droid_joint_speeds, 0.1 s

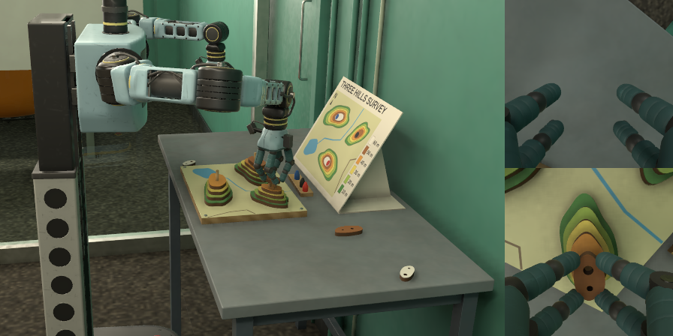R joints 98 46 -108 109 92 -76 22, 445 -161 907, 0 1 -100, 77 64 1, 12, tips 19 -14 130, 19 13 130, -19 13 129, -19 -12 129. L joints 79 99 -77 126 92 -90 -115, 342 402 966, 0 0 -100, 78 63 0, 46, tips 19 31 131, 19 -31 131, -19 -31 131, -19 30 131. Torso joints 686. Base. Camera 163 -1782 1521, 13 93 -34, 99 -13 3

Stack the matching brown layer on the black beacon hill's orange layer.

[-0.08, -0.02, -0.04, -0.04, -0.08, 0.08, 0.00, 1.00, 0.000, 0.000, 0.000, 0.000, 0.000, 0.000, 0.000, 0.000, 0.000, 0.000, 0.000, 0.000, 0.00, 0.00, 0.00, 0.00, 0.00, 0.00, 0.00, 0.59, 0.000, 0.000, 0.000, 0.000, 0.000, 0.000, 0.000, 0.000, 0.000, 0.000, 0.000, 0.000, 0.000, 0.000, 0.000, 0.00]
